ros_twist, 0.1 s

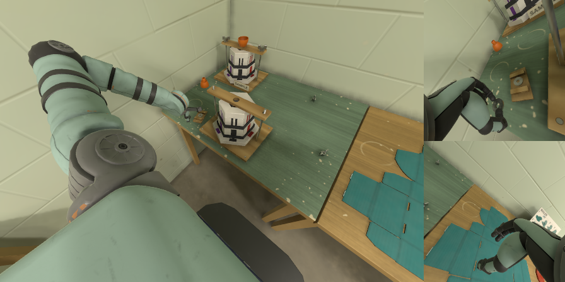R 487 -259 190, 0 0 -100, 94 -35 0, 50, tips 13 8 105, 18 71 105, 4 71 106. L 379 509 53, 0 0 -100, -58 -81 0, 12, tips 15 -22 91, 14 -54 92, 6 -38 53. Base. Head 42 50. Camera 123 53 561, 36 43 -83, 66 -74 -10

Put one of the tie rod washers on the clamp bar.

right_twist: {linear: {x: 0.000, y: 0.000, z: 0.000}, angular: {x: 0.00, y: 0.00, z: 0.00}}
right_gripper: {position: 0.051}
right_thumb: {thumb_x: 0.000, thumb_y: 0.000, thumb_z: 0.000}
right_index: {index_x: 0.000, index_y: 0.000, index_z: 0.000}
right_middle: {middle_x: 0.000, middle_y: 0.000, middle_z: 0.000}
left_twist: {linear: {x: -0.001, y: 0.001, z: 0.272}, angular: {x: -0.06, y: -0.06, z: -0.90}}
left_gripper: {position: 0.000}
left_thumb: {thumb_x: 0.000, thumb_y: 0.000, thumb_z: 0.000}
left_index: {index_x: 0.000, index_y: 0.000, index_z: 0.000}
left_middle: {middle_x: 0.000, middle_y: 0.000, middle_z: 0.000}
cmd_vel: {linear: {x: 0.000, y: 0.000}, angular: {z: 0.00}}
head: {pan: 0.00, tilt: 0.00}
